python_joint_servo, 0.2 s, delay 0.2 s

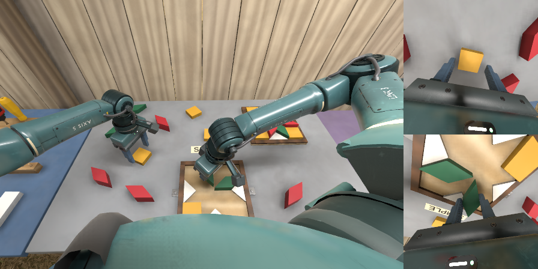R joints 79 55 -109 131 -124 69 64, 343 -178 56, 19 7 -98, -34 94 0, 37. L joints 78 4 -97 60 -97 77 -84, 530 -1 44, 0 0 -100, -63 77 0, 69. Torso joints 436. Base. Head -26 48. Camera 100 -35 542, 60 -30 -74, -44 -90 0
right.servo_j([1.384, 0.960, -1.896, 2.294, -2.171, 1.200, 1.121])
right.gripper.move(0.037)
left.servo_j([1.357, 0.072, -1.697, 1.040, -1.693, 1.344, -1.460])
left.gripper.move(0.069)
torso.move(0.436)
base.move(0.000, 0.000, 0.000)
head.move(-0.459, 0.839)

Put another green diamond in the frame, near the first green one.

right.servo_j([1.360, 0.953, -1.905, 2.281, -2.200, 1.187, 1.129])
right.gripper.move(0.001)
left.servo_j([1.340, 0.059, -1.702, 1.008, -1.699, 1.329, -1.475])
